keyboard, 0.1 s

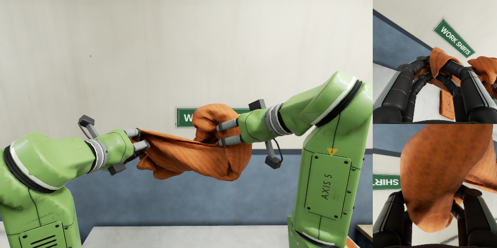R 111 145 447, -42 44 80, -89 0 -46, 11, tips 18 -12 145, 18 15 145, -18 11 146, -18 -14 146. L -130 170 436, 26 24 94, 77 -63 -6, 0, tips 19 5 147, 18 -5 147, -18 -7 148, -18 7 148. Base. Head 0 14. Camera 873, 0 25 97, 100 0 0

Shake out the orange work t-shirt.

R> d4 f12 s1 k1 x11 L> a4 r12 w1 k1 q1 l3
